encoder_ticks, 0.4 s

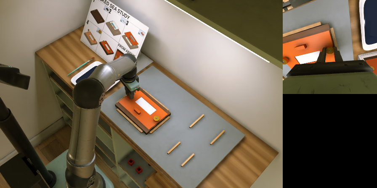R joints -12 15 13 109 -4 56 -142, 457 178 60, 0 0 -100, 19 98 0, 25. Torso joints 346. Base. Camera -104 -497 1203, 42 44 -79, 73 -69 0
1910,2221,2195,3290,2000,2687,431,25,346,0,0,2048

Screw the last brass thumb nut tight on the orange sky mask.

1828,2218,2099,3290,2032,2687,847,0,346,0,0,2048
